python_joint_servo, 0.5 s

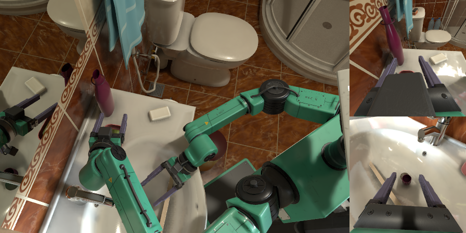R joints 70 -21 -95 65 -100 28 -9, 255 394 -5, -3 84 -54, 100 4 0, 64. L joints 51 108 -51 108 143 -39 -51, 493 385 118, 72 -48 -49, -55 -83 0, 61. Torso joints 604. Camera 125 449 876, 33 -27 -91, -54 -84 6
right.servo_j([1.222, -0.362, -1.651, 1.141, -1.748, 0.487, -0.165])
right.gripper.move(0.064)
left.servo_j([0.889, 1.881, -0.883, 1.887, 2.502, -0.686, -0.891])
left.gripper.move(0.061)
torso.move(0.604)

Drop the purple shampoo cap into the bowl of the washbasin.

right.servo_j([1.375, -0.221, -1.564, 1.392, -1.773, 0.588, 0.006])
